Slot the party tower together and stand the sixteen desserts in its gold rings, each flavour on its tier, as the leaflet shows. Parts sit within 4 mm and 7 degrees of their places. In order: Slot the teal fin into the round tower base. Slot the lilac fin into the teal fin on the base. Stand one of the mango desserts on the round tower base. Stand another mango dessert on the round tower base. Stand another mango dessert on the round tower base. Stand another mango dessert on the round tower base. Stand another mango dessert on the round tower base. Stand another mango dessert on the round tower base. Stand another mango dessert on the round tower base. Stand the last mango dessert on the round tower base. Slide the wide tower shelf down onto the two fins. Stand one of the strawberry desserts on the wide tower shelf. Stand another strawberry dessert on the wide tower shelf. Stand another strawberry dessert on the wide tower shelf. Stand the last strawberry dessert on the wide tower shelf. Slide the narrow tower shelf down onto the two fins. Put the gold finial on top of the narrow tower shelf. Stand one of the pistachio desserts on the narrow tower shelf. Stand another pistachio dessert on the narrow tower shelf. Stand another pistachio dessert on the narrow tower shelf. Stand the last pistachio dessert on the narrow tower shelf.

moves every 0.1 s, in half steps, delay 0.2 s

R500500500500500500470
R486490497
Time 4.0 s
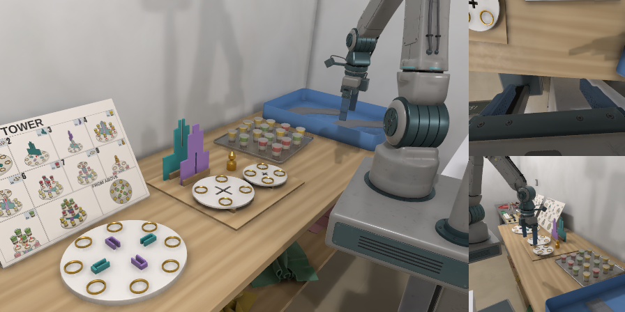C526 R599605558500600500548500588110e607486495

R463476493500502500500
R431472485
R404478479500504500500
R388484476500504500500
R384486476500504500500
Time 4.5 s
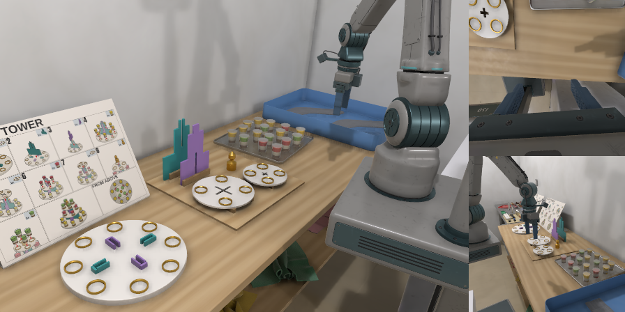C526 R590602556500600500549500587080e605485492

R384488474500504500500
R386488476
R386486476500504500500
R384486476
R384488476500504502500
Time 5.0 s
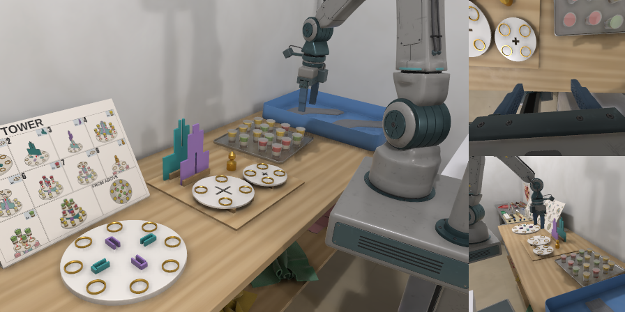C526 R561598549500600500552500585080e598485491

R384490476
R386492478500504500500
R384494480
R382496482500504500500
R383498484
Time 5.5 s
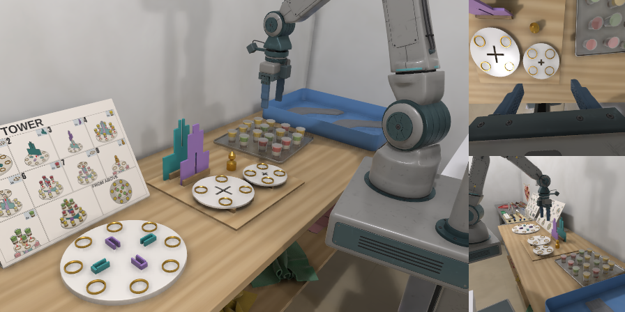C526 R533595543501600500555499583080e588488494

R385502486500504502500
R385506488
R383510494500504502500
R384516498500504500500
R386524504500506500500
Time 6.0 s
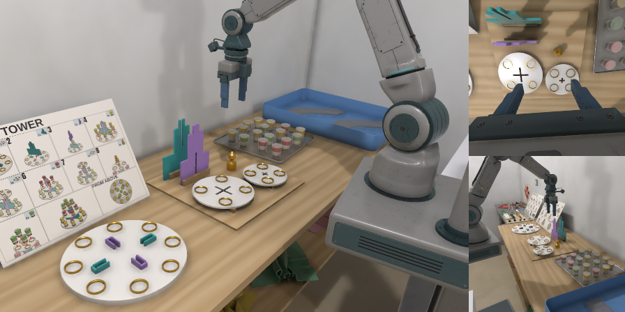C526 R503595539500600500557500582080e573495500

R386532510e420572532
R391540514500504502500e420580530
R397550513e421588524
R421556512502504502500e433578517
R448558506
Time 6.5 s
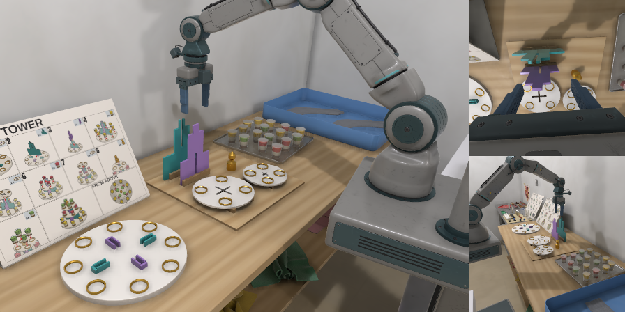C526 R475603541500600499561500579080e552512507

R476542504
hold
R500504502500502500500
hold
R502500500500500500500
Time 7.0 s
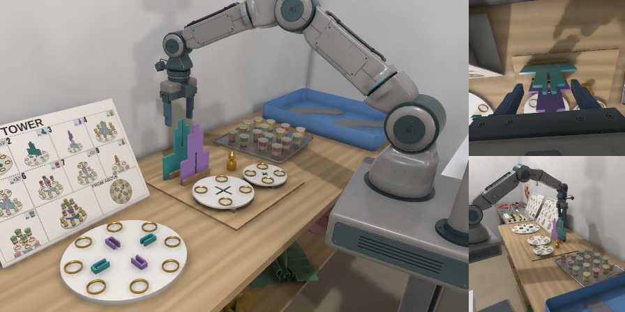C526 R466613542500600500562500579080e542525510

R500500500
R502500500
R506504498500502500500
R510510495500504500500
R508528497
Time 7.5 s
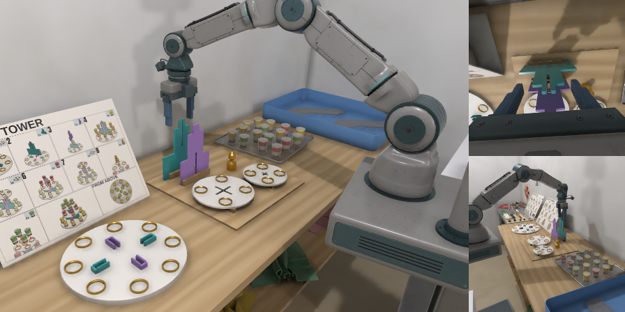C526 R466613542500600500562500578080e542525510

R504548500
R500558500
R500550500
R500530500
hold
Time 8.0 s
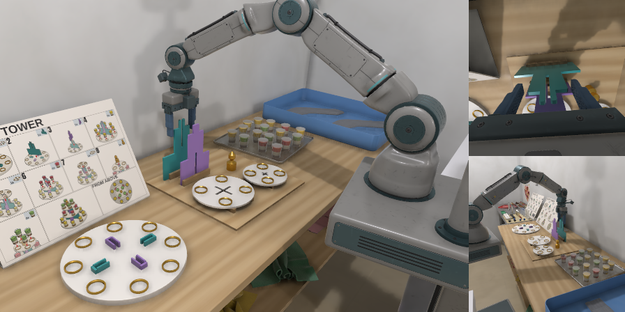C526 R467622542500600500564500577080e541527510

hold
R500498500500500502476
hold
R500500500500500500500
hold
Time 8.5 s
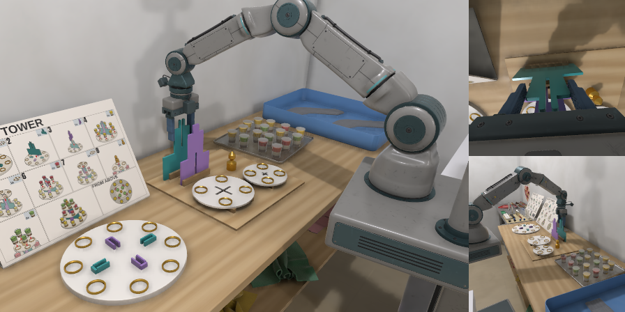C526 R467625542500600500564500577064e540528511

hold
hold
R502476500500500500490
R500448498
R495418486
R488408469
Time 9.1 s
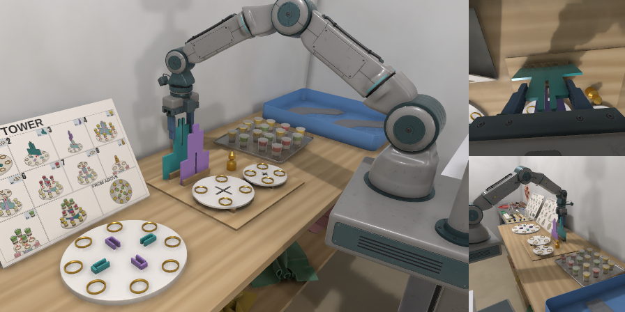C526 R467622542500600500564500577064e540528511

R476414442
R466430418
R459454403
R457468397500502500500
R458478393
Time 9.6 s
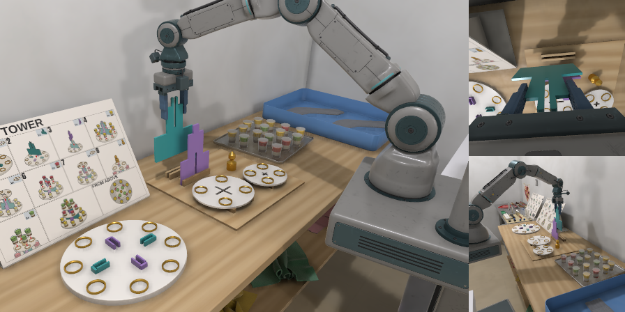C526 R462603529500600500563500577064e542519503

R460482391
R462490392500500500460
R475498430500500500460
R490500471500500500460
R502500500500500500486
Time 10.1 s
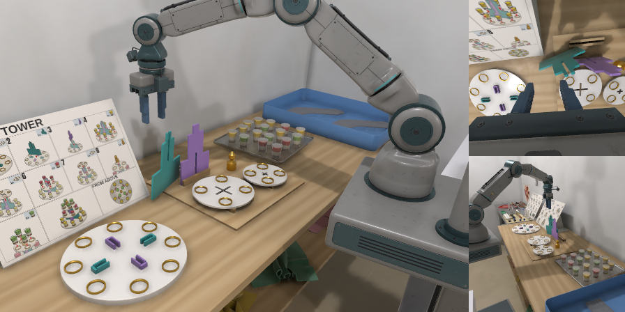C526 R452598502500600501564500577028e537518490

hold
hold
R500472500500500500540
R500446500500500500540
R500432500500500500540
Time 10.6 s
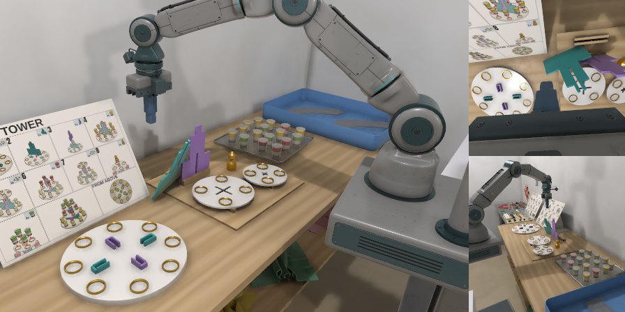C526 R452598501500600501564499577000e536519488

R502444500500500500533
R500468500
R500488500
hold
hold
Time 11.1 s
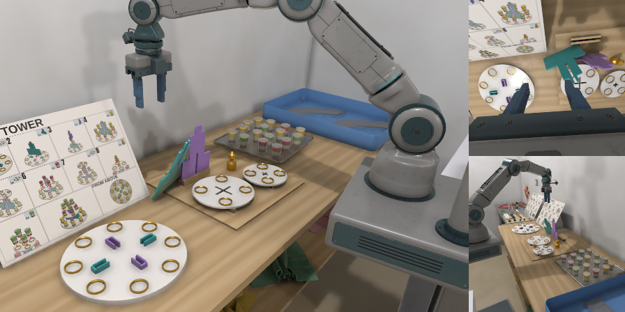C526 R452586501500600501564499577060e538516487

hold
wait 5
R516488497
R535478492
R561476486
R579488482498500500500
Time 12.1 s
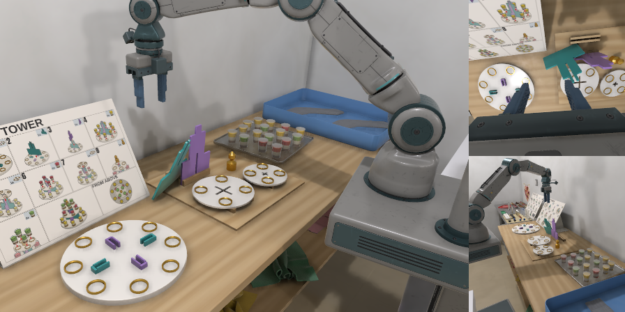C526 R454585500500600501564499577060e539515487

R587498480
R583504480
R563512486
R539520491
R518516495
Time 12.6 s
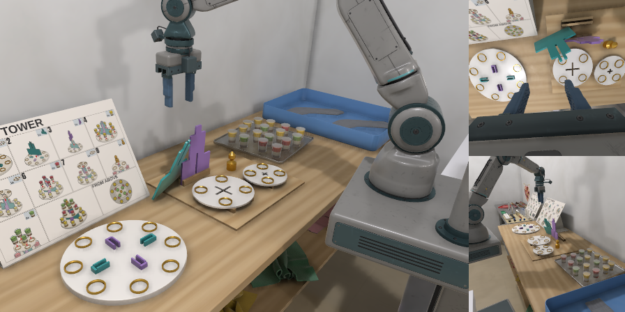C526 R473583496500600500564500577060e555500484

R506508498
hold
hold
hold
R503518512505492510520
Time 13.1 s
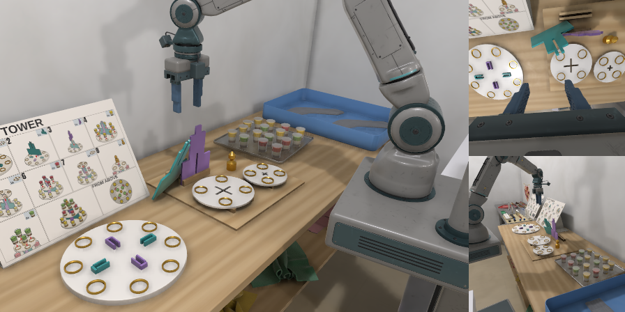C526 R476586495500600500564500577060e558498484

R508536524511482519500
R512548533514476525500
R510550533514476527500
R508552533516476529500
R506552532516476529500
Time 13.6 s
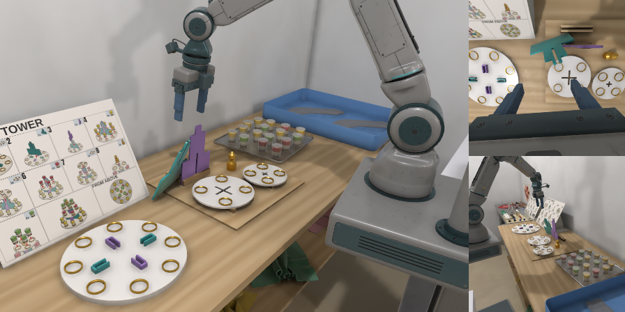C526 R478593500487599506554502584080e562495484

R504550528516476527500
R498552524514480523500
R491558521509488513500
R485562515
R481558511
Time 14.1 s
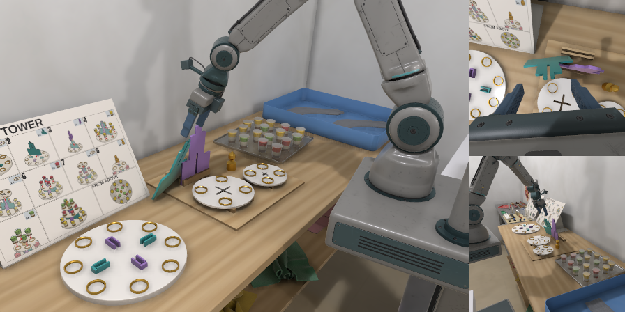C526 R478606507463592513537501593080e565494485

R481550509
R488530505500500502500
hold
R500500500
hold
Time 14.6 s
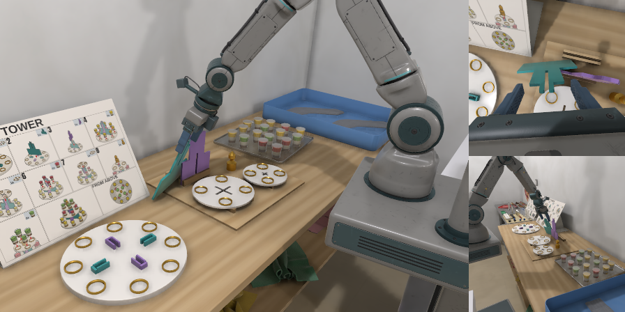C526 R474618509462592514536501593080e555500488

hold
R492518503500500498496
R484536507
R479548510
R480544507
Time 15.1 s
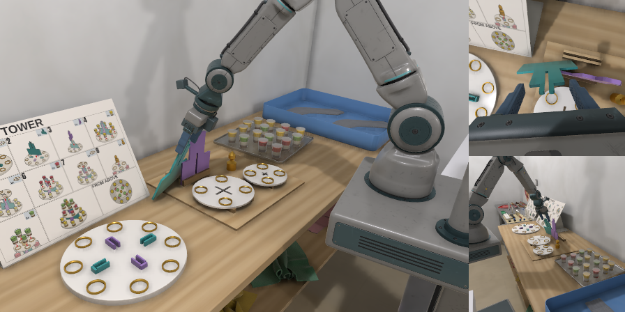C526 R474620509463592514536501593076e555501488

R488526503
hold
hold
R502498502500500502480
hold
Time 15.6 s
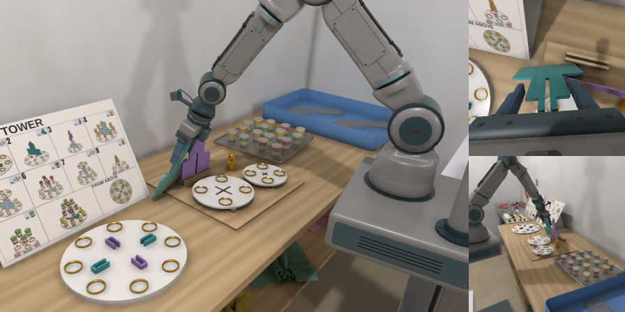C526 R470627511463592514536501593076e548507489

hold
R500500500
hold
hold
hold
hold
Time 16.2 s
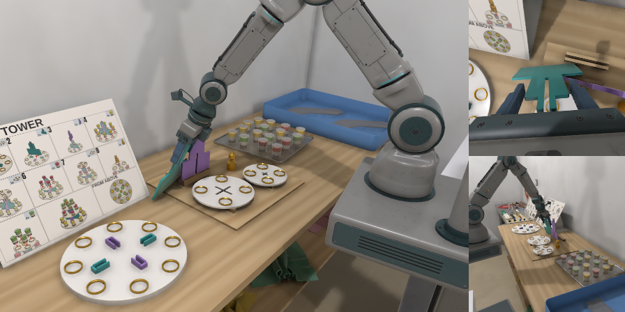C526 R470627511462591514536501593063e548507489

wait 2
R500476500
R498452496500502498500
R484436475498504496500
R468440450495506492500
R451460425493510490500
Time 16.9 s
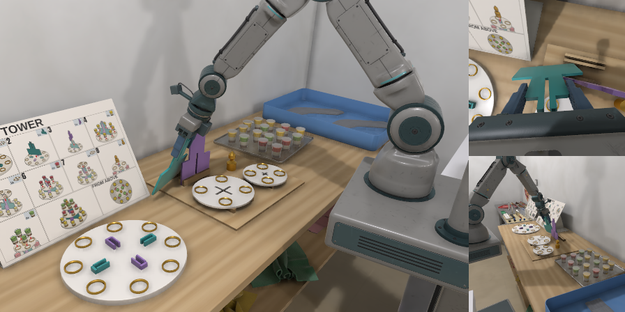C526 R470621510463592514537501593064e550505489

R442480410493512488500
R439494402493514486500e453530461
R441494400493514486500e451536463
R449494399491512487500e455536461
R456494393491512487500e459538455
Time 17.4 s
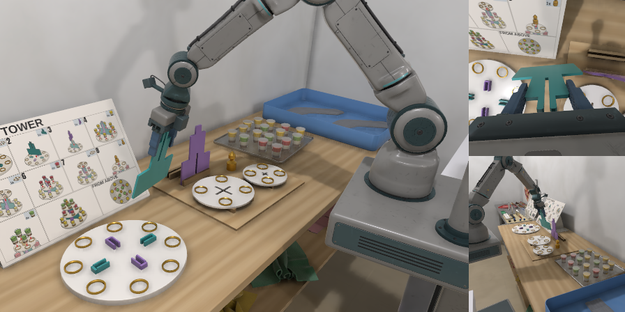C526 R458614490474596512546501589064e545506480

R464494390491512487500e461536455
R470494388491514487500
R480494387491514489500
R486494385491514487500
R490494384491512487500
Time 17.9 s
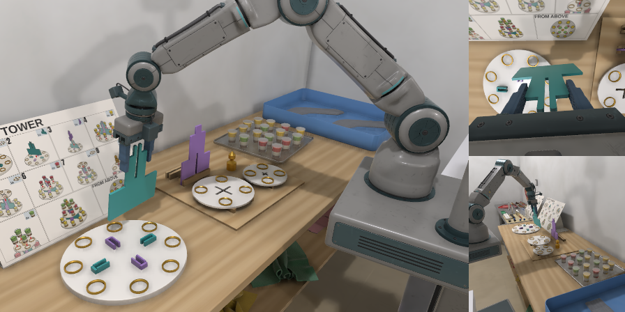C526 R448613463488599506556502583064e535515469

R490498390491512489500
R494512412493510490500
R496522440495506492500
R498518472498504496500
R499506490
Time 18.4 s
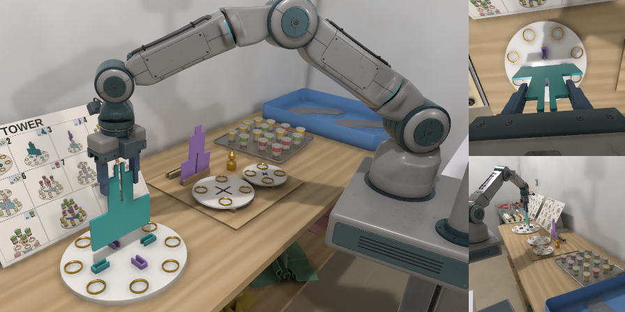C526 R446613437499600501564500577064e528525457

R502498500
hold
hold
R506506504
R513514507498500498500
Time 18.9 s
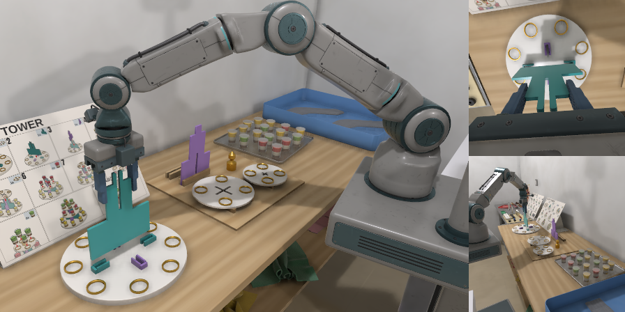C526 R446615435499600500565500576064e527528455

R511520507
R504522504
R500522500
R500520500
R500518500
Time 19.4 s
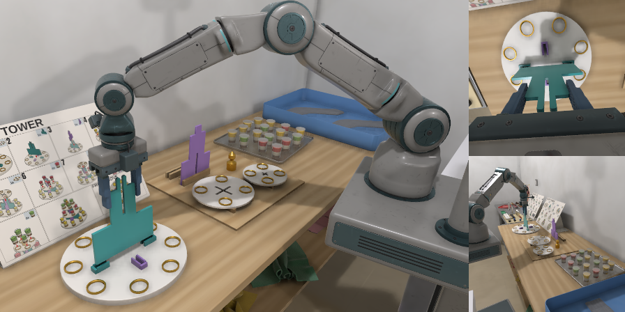C526 R448619436500600499565501576064e527528456

R502518500
R502512500
hold
hold
R500502500500500500512
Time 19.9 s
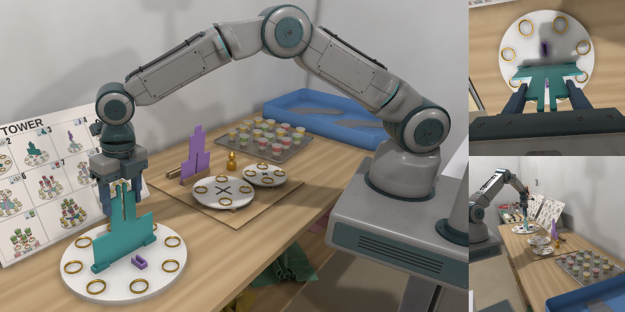C526 R448623436500600499565501576064e526530456

hold
hold
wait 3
R500470500
R502438504
R507410518
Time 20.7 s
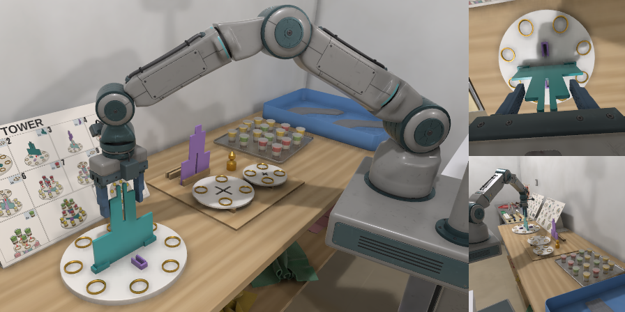C526 R448624436500600499565501576076e526530456

R513406539502500502500
R523420569
R532444592502500502500
R540472609502500502500
R542488613502500502504
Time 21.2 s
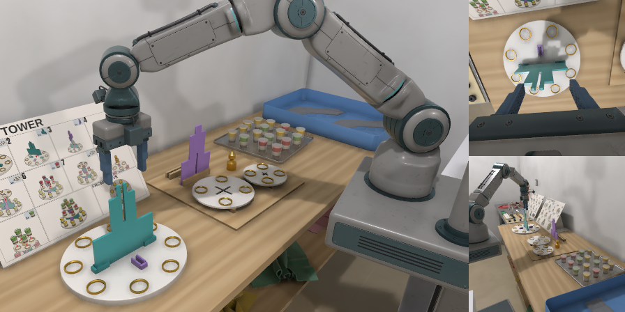C526 R450605443499600500565501576076e532519459

R542498613502500502500
R542500613
R542500613502498502500
R542500613
R542500613502500502500
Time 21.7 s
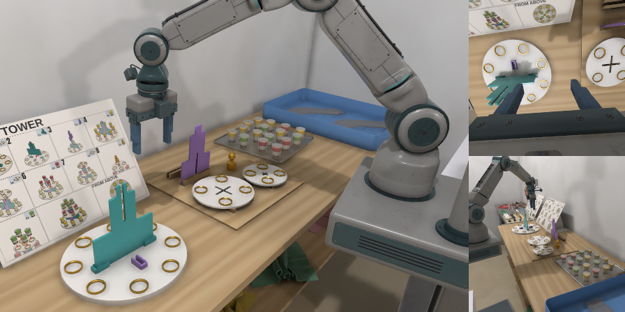C526 R460601471497600502565501576080e542508472

R542502613502500502500
R542500613502500502500e532488550
R542500615502500502500
R542504615502500502500
R542512613
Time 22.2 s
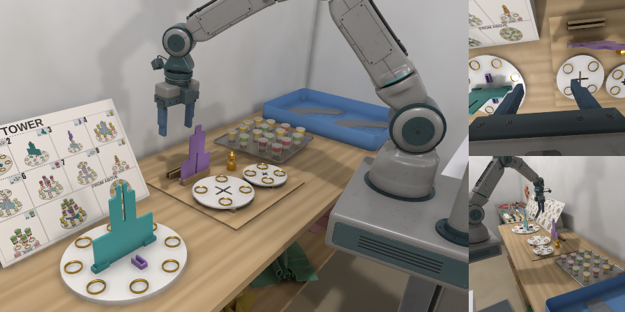C526 R470602499494600503564501577080e550503484

R539528606502500502500
R535544596502500502500
R525556566
R515556537502498502500
R505536512
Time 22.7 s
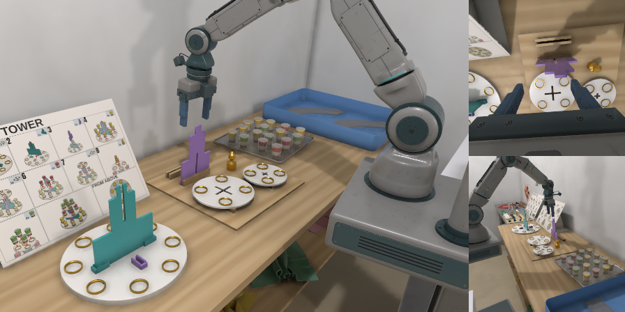C526 R480607526493600505564501577080e554504495

R500514504502500502500
hold
R500500500
hold
R500510500
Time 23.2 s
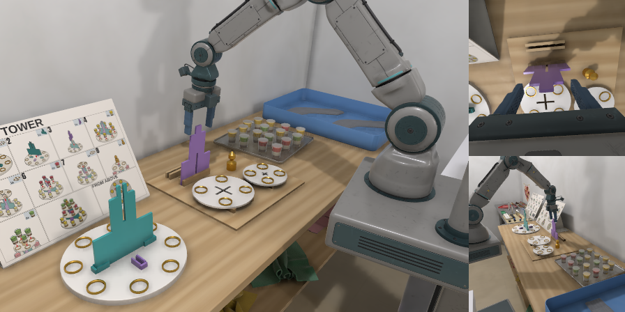C526 R481614531491599506564501577080e553507499

R498532502
R496548502502500500500
R496552502
R496538500
hold
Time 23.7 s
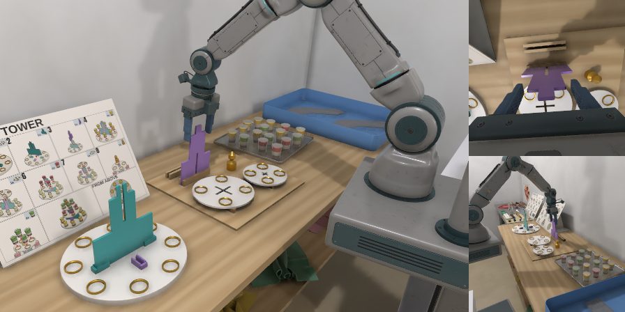C526 R481621531491599507564500577080e551509500

R500504500
hold
R500500500500500500476
hold
R500500500
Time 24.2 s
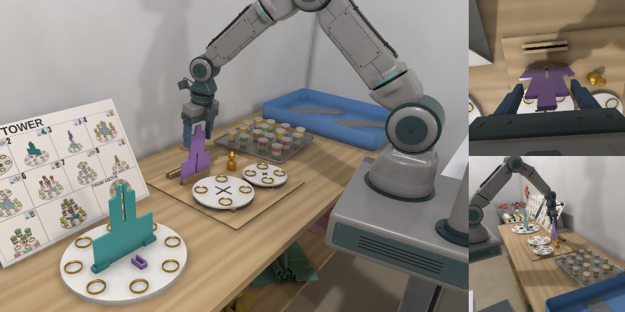C526 R480624531491599507564500577080e548511500

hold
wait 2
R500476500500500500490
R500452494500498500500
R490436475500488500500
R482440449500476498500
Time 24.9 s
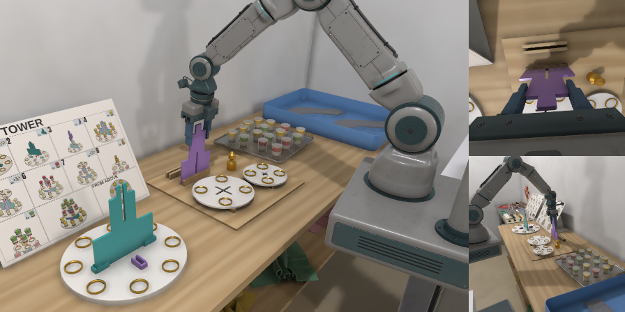C526 R480622531491599507564500577064e549511500

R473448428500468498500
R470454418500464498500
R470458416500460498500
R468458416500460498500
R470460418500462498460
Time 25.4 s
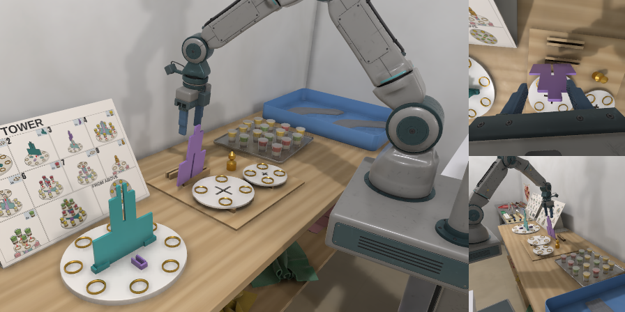C526 R475608516491599505544500590058e552505494

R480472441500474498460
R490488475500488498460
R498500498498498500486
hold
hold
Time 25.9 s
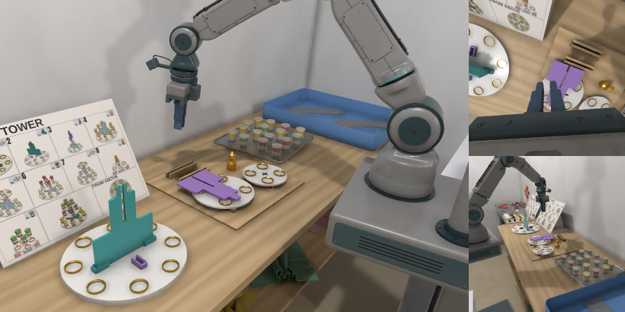C526 R470602502492600503522499597000e552503489

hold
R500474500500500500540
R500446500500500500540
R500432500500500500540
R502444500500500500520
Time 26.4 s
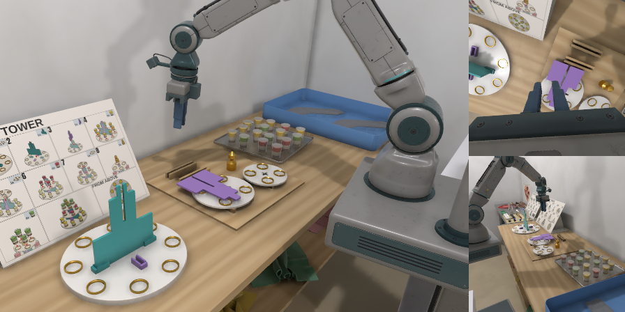C526 R470599503491600502523500597033e553503489

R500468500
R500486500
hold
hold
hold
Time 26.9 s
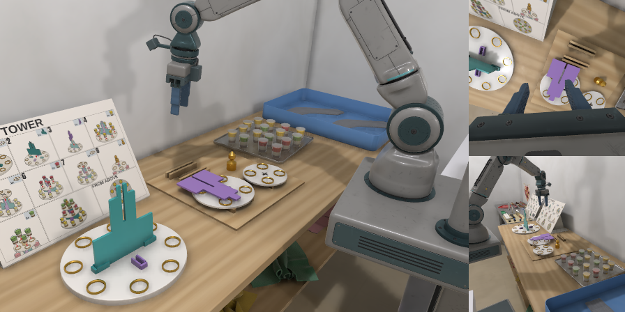C526 R470589502491600503523500597061e556500487

R504496500502486494519
R508494499503470488500
R514498501503462484500
R522506500503462482500
R528516502505462482500
R532522500505462484500
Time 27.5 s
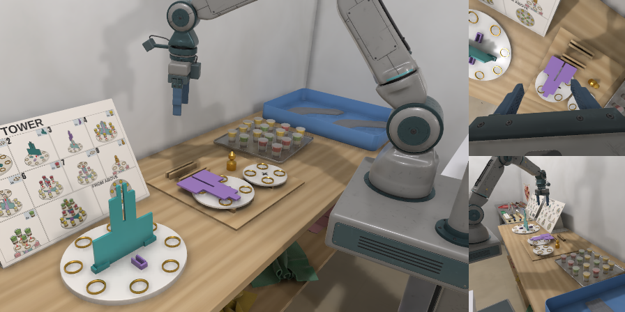C526 R472589502497600503506497600080e555501488

R532526500503462484500
R532526502503464482500
R530526502505464482500
R528524500505462484500
R528522500503462484500
